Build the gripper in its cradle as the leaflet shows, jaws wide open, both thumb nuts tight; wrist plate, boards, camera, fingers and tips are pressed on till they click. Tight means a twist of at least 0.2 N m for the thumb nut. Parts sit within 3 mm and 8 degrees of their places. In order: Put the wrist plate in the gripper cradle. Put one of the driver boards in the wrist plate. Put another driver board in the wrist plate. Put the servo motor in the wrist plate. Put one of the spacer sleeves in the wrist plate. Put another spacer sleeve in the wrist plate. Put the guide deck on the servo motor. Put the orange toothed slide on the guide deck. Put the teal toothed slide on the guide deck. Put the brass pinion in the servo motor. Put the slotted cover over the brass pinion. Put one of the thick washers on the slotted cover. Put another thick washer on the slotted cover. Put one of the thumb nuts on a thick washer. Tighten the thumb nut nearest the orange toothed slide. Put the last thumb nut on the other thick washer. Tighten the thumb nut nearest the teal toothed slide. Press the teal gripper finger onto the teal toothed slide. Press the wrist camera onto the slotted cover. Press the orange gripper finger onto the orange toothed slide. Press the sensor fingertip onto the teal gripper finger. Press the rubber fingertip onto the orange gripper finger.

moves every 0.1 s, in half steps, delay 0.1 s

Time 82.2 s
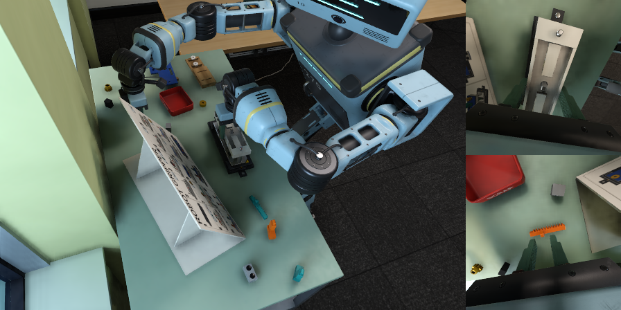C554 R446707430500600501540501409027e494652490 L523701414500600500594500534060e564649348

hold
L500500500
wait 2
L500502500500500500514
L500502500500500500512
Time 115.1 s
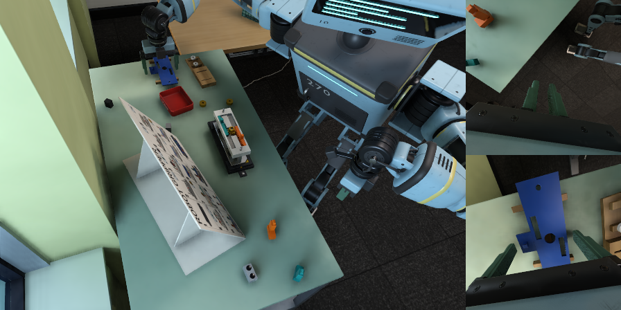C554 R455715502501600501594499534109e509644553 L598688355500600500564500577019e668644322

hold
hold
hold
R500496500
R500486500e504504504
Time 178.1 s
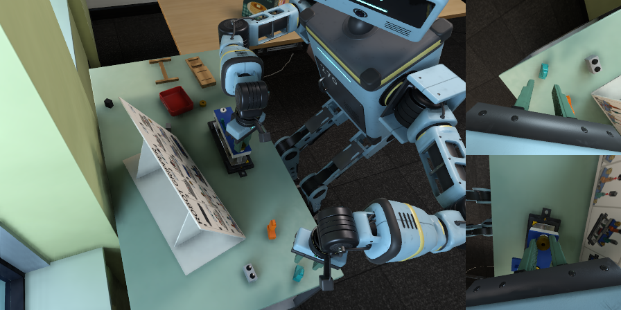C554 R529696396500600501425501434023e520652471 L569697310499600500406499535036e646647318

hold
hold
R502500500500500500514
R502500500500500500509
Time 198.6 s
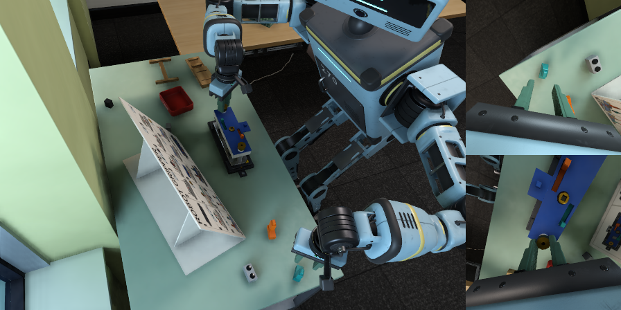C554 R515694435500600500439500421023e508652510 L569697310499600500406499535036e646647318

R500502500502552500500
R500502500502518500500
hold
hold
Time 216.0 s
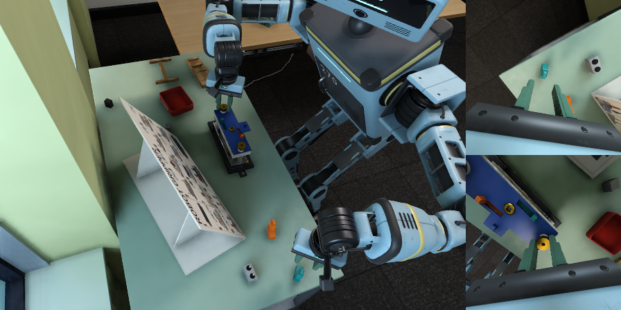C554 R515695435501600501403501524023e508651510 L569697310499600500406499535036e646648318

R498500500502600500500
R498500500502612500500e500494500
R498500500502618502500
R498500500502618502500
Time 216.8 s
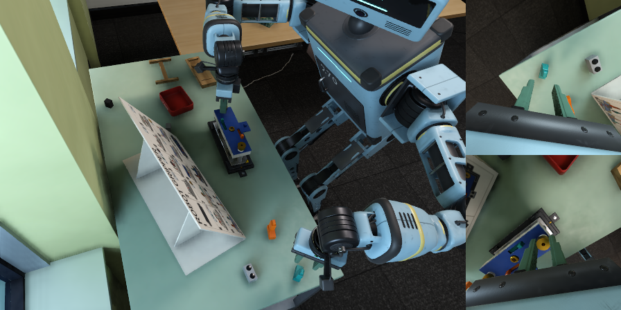C554 R515695435501600500529500596023e508652510 L569697310499600500406499535036e646647318

R500500500504620500500
R500500500504618500500e500496496
R500500500502616500500
R498500500502618500500
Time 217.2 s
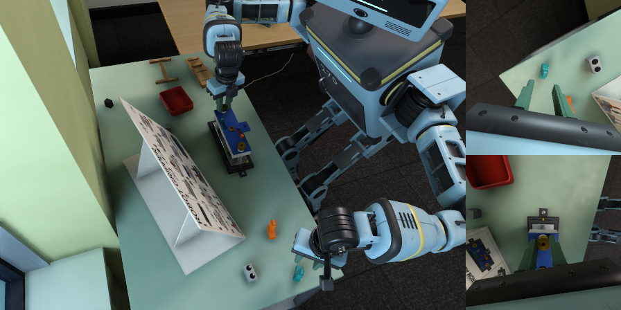C554 R515695435501600501593499538023e508652510 L569697310499600500406499535036e646647318

R498500500502618500500
R498500500502618500500
R498500500502618500500e500498498
R498500500502618500500
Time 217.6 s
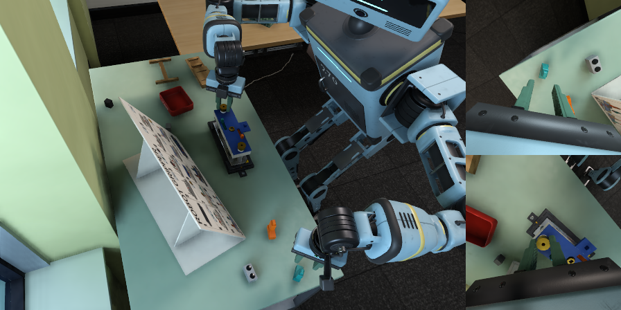C554 R515695435501600500593499463023e508652510 L569697310499600500406499535036e646647318

R498500500502618500500
R498500500502618500500
R498500500502618500500
R498500500502616500500e500496498
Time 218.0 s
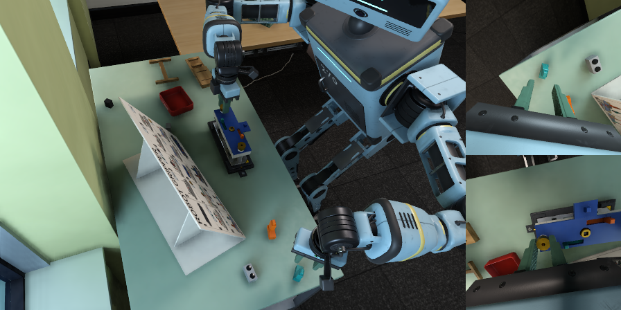C554 R515695435501600500519500402023e508653510 L569697310499600500406499535036e646647318

R498502500504616500500
R498502500504616500500
R498500500504606500500
R498500500502588500500
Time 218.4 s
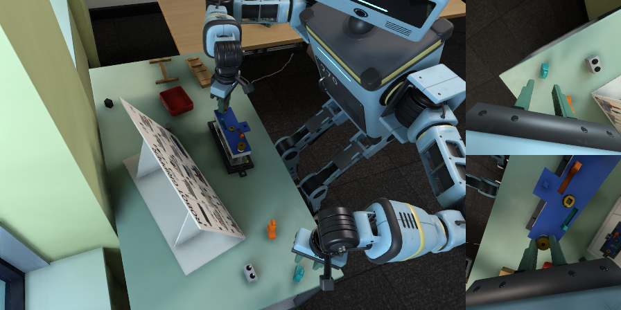C554 R515695435501600500447501415023e508653510 L569697310499600500406499535036e646647318

R498500500502552500500
R498500500502518500500
hold
hold
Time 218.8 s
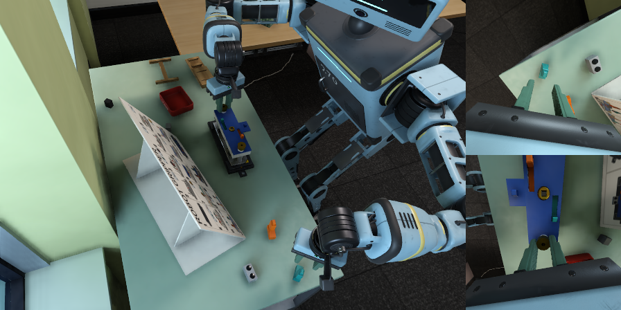C554 R515695435501600500417501445023e508653510 L569697310499600500406499535036e646647318

R498500500502498500514
R498500500502498500509
hold
R502500502500500500500
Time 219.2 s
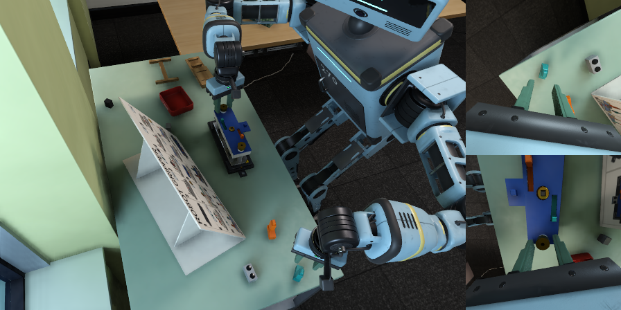C554 R515695435501600501417501444037e508653510 L569697310499600500406499535036e646647318

hold
hold
R500502500500480500500
R500502500500442500500
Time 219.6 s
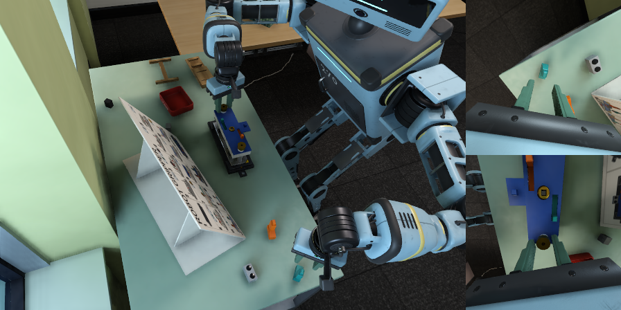C554 R515695435501600501418501443032e508653510 L569697310499600500406499535036e646647318

R500500500500410500500
R500500500500394500500e500494498
R500500500498386498500
R500500500498384498500
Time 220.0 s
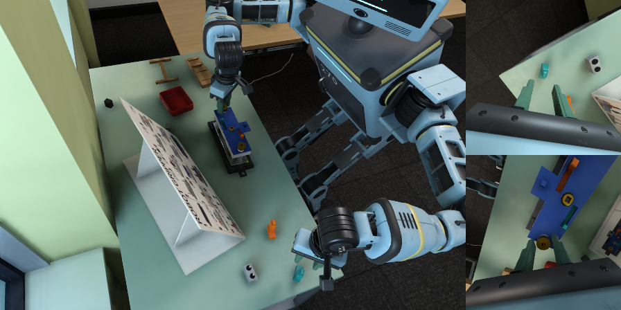C554 R515695435501600501472501404032e508652510 L569697310499600500406499535036e646647318

R500500500498382500500
R500500500498382500500
R500500500500382500500
R500500500500382500500e500494498
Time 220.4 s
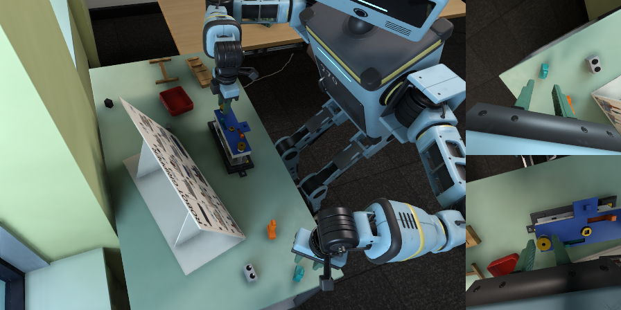C554 R515695435501600501547500411032e508653510 L569697310499600500406499535036e646647318

R500500498498384500500
R500500500498384498500
R500500500500382498500
R500500500500382500500
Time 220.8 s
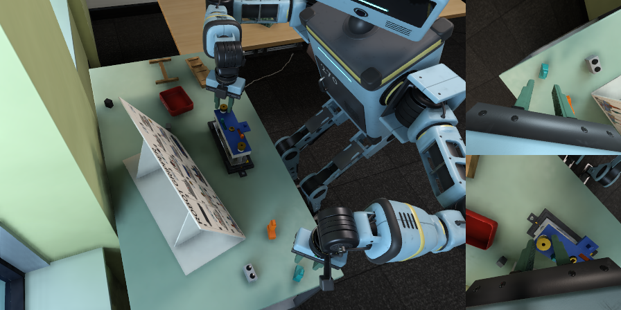C554 R515695435501600501599499490032e508652510 L569697310499600500406499535036e646647318

R500500500498384500500e498492504
R500500500498384500500
R500498500498382500500
R500498500500382498500
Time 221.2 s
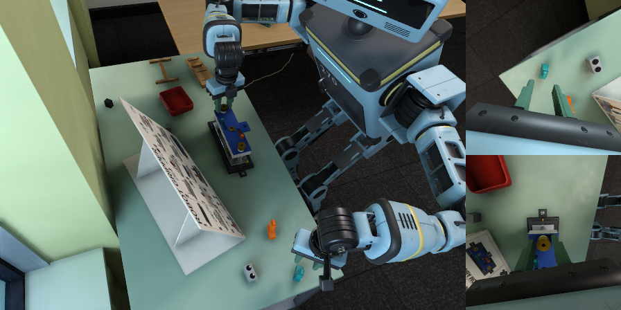C554 R515695435501600501571499570032e508651510 L569698310499600500406499535036e646648318

R500502500500384498500
R500500500498384500500
R500500500498382500500
R500500500500382500500e500492500
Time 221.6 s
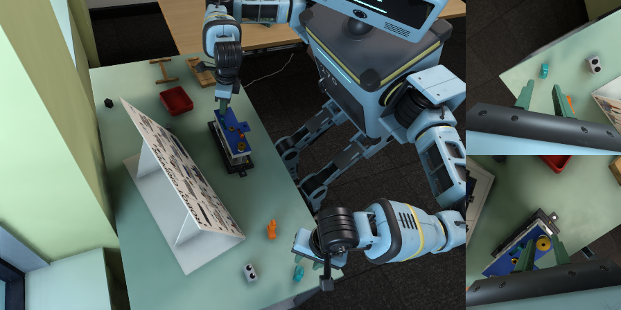C554 R515695435501600501503499600032e508652510 L569697310499600500406499535036e646648318

R500500500500382500500
R500500500500382500500
R500500500500390498500
R500500500498402498500
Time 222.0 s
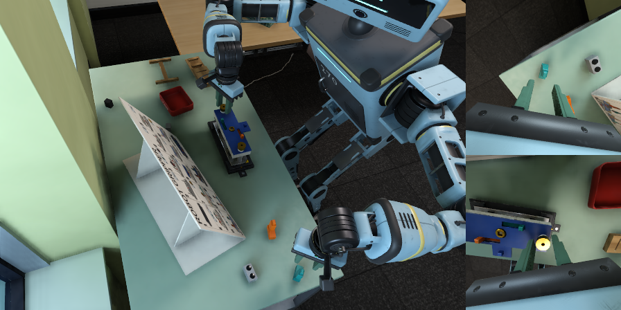C554 R515695435501600501418500557032e508651510 L569697310499600500406499535036e646648318

R500500500498430500481
R500500500500466500500
hold
hold
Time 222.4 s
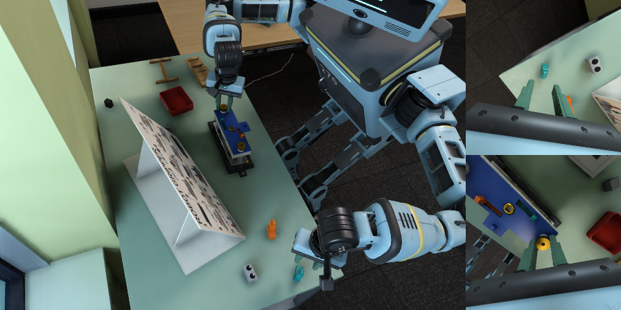C554 R515695435501600501402501519024e508651510 L569697310499600500406499535036e646648318

R498500500500522500500
R498500500500558502500
R498500500502590502500
R498500500502608500500e500494500
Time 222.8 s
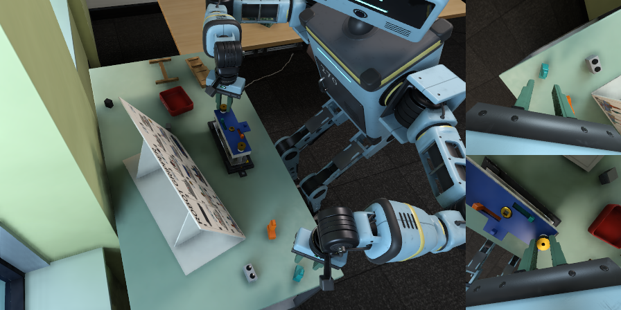C554 R515695435501600501411501546023e508652510 L569697310499600500406499535036e646648318

R498500500502616502500
R498500500502618502500
R498500500502618502500
R498500500502618500500
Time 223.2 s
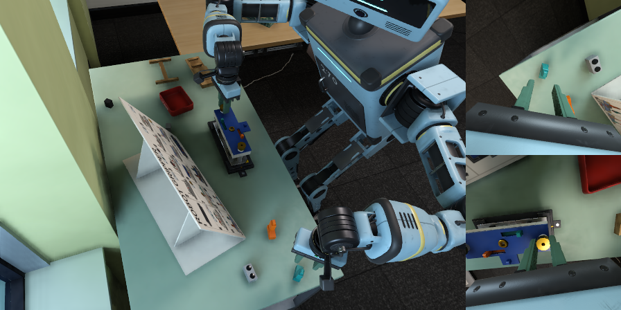C554 R515695435501600500476500597023e508651510 L569697310499600500406499535036e646647318

R498500500502618500500
R498500500504618500500
R498500502504618500500e500494498
R498500502504618500500
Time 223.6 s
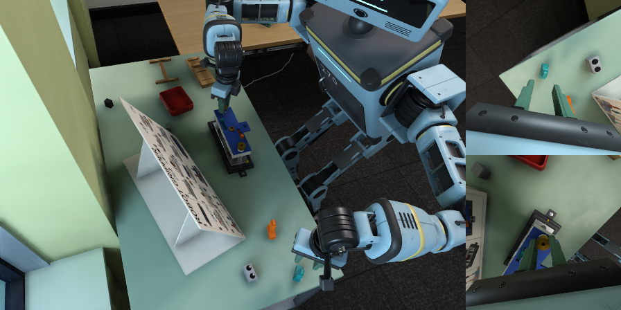C554 R515695435501600500550499586023e508652510 L569697310499600500406499535036e646647318

R498500502504618500500
R498500502502618500500
R498500502502618500500
R498500502502618500500
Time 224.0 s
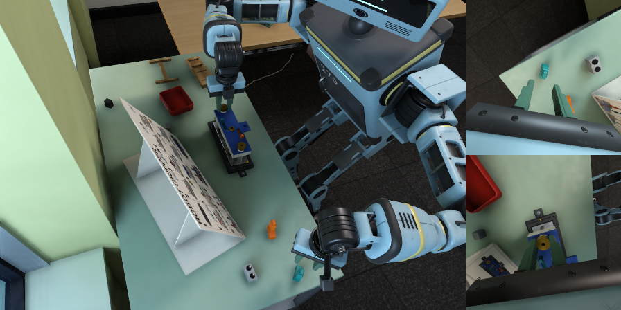C554 R515695435501600500600499506023e508652510 L569698310499600500406499535036e646647318

R500500502502618500500
R500500502504618500500e500498496
R500500502504618500500
R500500502502618500500
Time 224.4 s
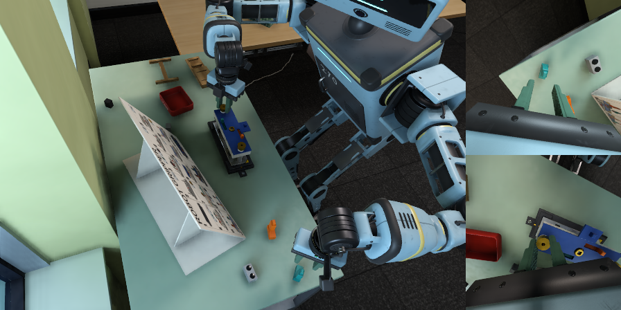C554 R515696435501600500576500435023e508652510 L569698310499600500406499535036e646647318

R500500502502618500500
R500500500502620500500e500498500
R498502500502622500500
R498502500502622500500
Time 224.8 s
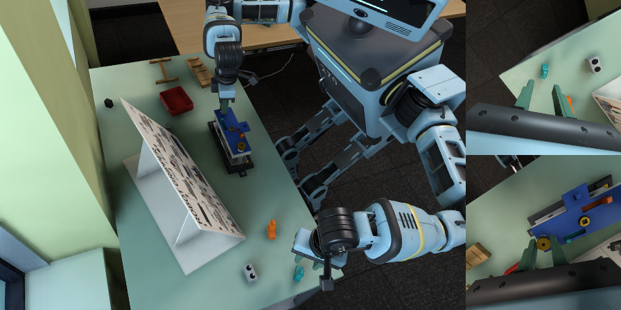C554 R515696435501600501500501400026e508653510 L569697310499600500406499535036e646647318

R500502500502614500500
R502500500502600500500
R500500500502572500500
R500500500500536500500
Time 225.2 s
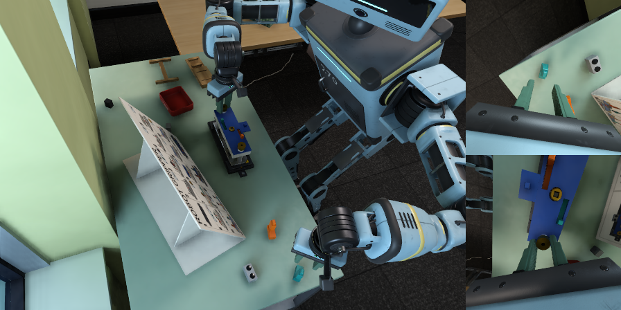C554 R515696435501600501422502437026e508653510 L569697310499600500406499535036e646647318

hold
hold
R500500500500500500515
R500500500500500500512
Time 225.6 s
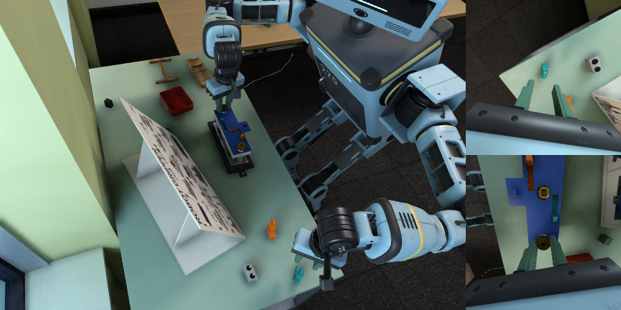C554 R515696435501600501417501445024e508654510 L569697310499600500406499535036e646647318

hold
hold
R500496500 L500504500
R500478500e498480500 L500520500
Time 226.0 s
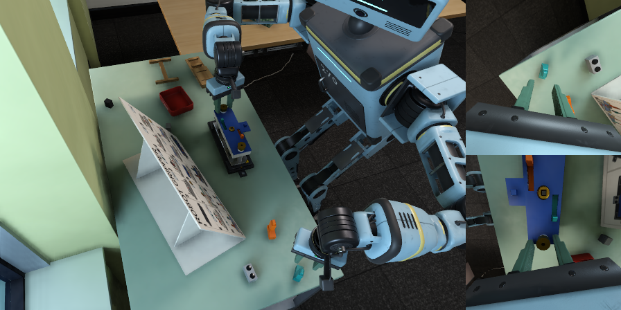C554 R515695435501600501417501445036e508653510 L569698310499600500406499535036e646647318

R496456504e498456502 L502538500500502500500
R482436520e498440522 L502550500
R468424538500500502500e502424536 L500552500
R456424552e504432552 L500554502
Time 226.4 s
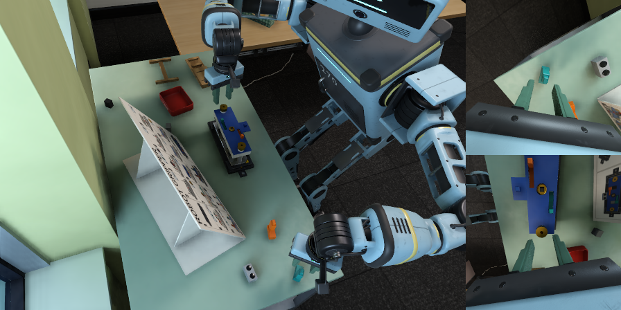C554 R512683440501600501417501445036e508641514 L569708310500600500407500536036e646651318

R450426560e510436558 L498550500498500500500
R446436564500502500500e510458556 L502544500
R446442562e514460556 L500524500
R454466554e514466546 L500514500
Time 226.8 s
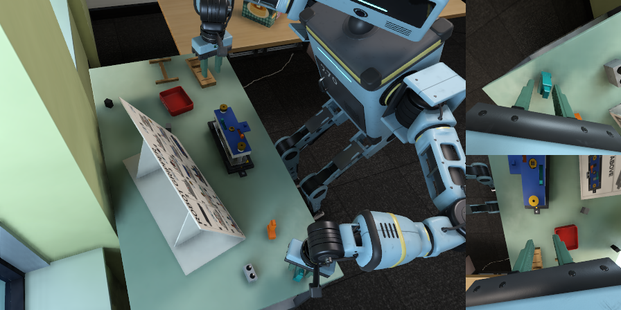C554 R500669453500600500416500445036e511630527 L569716310500600499407500536036e646653318

R468482540
R482492520
hold
hold
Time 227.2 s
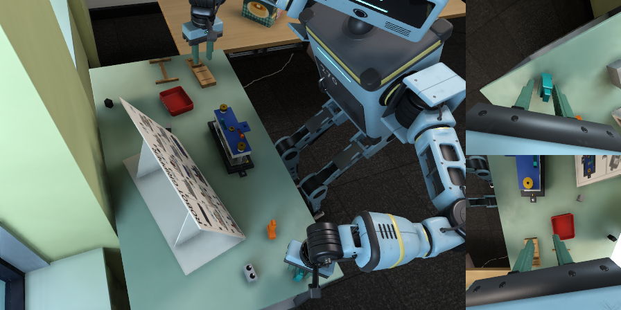C554 R496666459500600500416501445036e512628531 L569717310500600499407500536036e646653318

L500500500500500500473
hold
hold
hold
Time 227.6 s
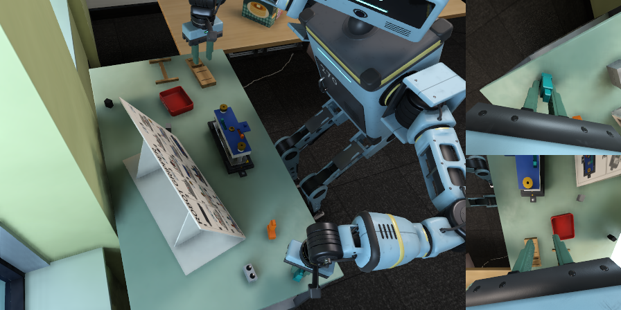C554 R496666458500600500416501445036e512628531 L569717310500600499407500536018e646653318

L500498500
L500486500
L500470500
L500452500
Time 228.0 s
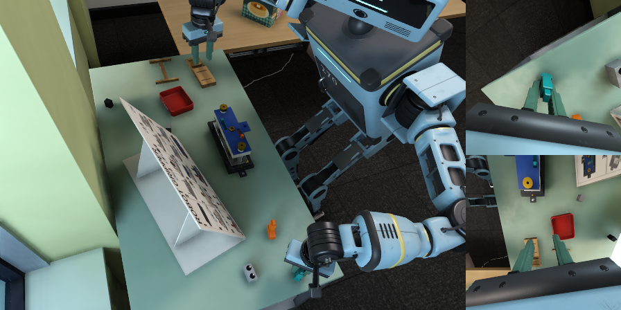C554 R496666458500600501416501445036e512628531 L569714310500600499407500536017e646652318

L500442500
L500446500
L500458500
L500478500
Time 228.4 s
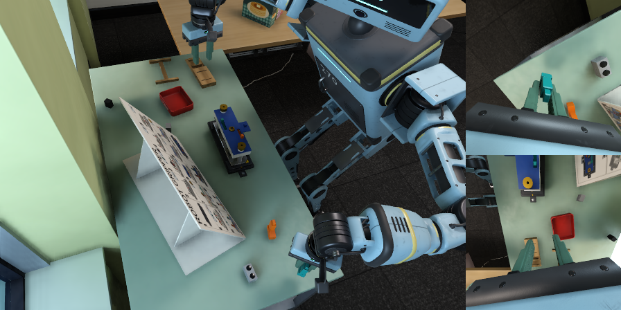C554 R496666458500600500416501445036e512628531 L569703310499600499407500536017e646649318

hold
hold
hold
L492492520500514500500
L482484544500530500500
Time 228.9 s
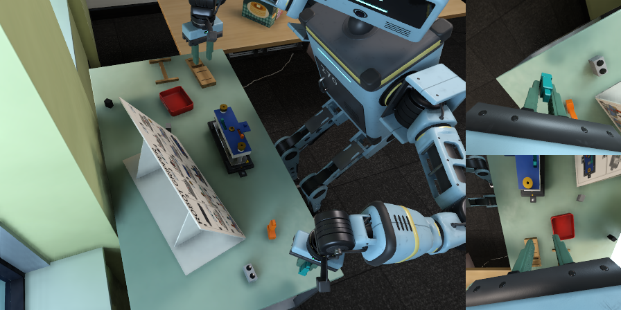C554 R496666458500600501416501445036e512628531 L569702310500600499407500536017e646649318

L470480566500550500500e472488500
L462482580502566500500
L460480584500576500500
L462482582500578500500
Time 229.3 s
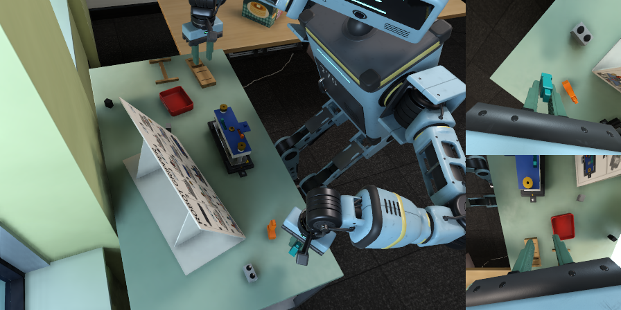C554 R496667458500600501416501445036e512629531 L563698323499600500425500566017e641648318

L464484576500578500500
L466484574502576498500
L466484570500576498500e446488512
L466486568500578500500e452484512
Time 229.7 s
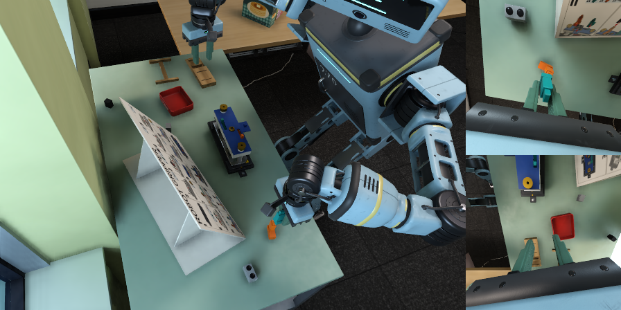C554 R496666458500600501416501445036e512628531 L555694342500600500481500598017e627646320

L468488566502578502500
L470488564502578500500
L468484562500578500500
L468486562500576500500
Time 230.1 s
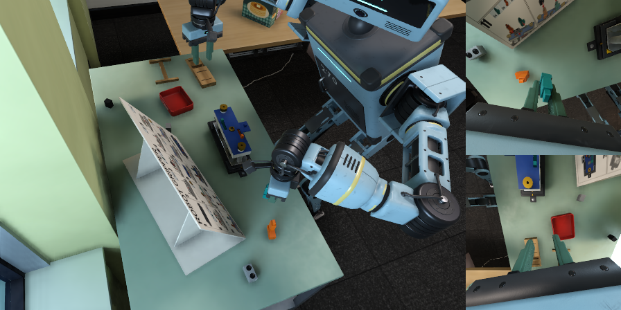C554 R496666458500600501416501445036e512628531 L549691354500600500532500595017e619645323

L468488562500576500500
L468490560500578502500e450492524
L468490560500578502500e448490528
L468490562500578500500e446492532
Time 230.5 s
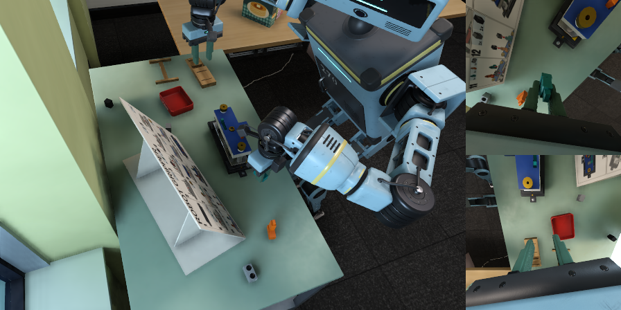C554 R496666458500600501416501445036e512628531 L541689369500600500583501556017e605644330

L466490564500578500500e444494536
L466492566502578500500e446496538
L466494568502578500500e448496540
L464494568500576502500e448496544
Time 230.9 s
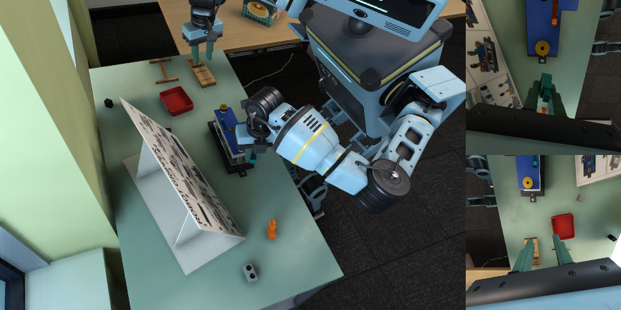C554 R496666458500600501416501445036e512628531 L534686384500600500600500500017e593642338

L462496570500576502500e448498548
L460496574500578502500e446494556
L458500580500578500500
L456502584500578500500
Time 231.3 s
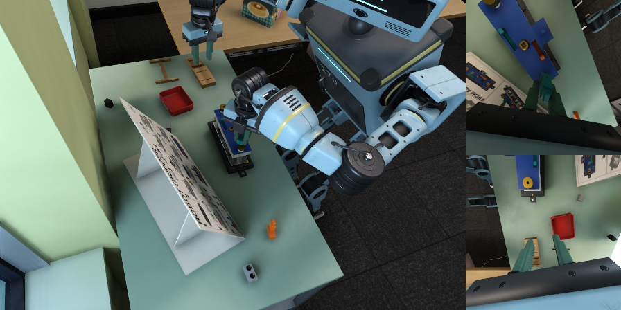C554 R496666458500600501416501445036e512628531 L526686400500600500583500445017e582642350

L454508586502576502500
L454512586502570502500
L464516570500552502500
L476518548500534502500
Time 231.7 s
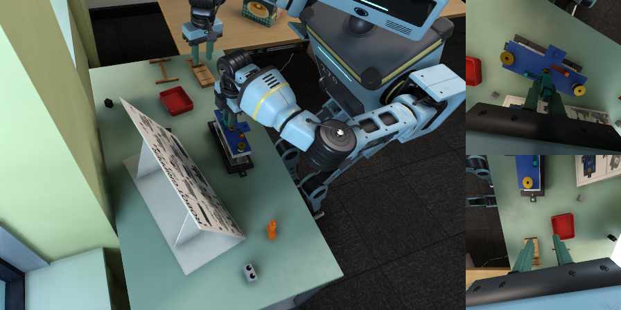C554 R496666458500600501416501445036e512628531 L517688418501600500543500410017e572643367

L488512522500516502500
hold
L500500500
hold
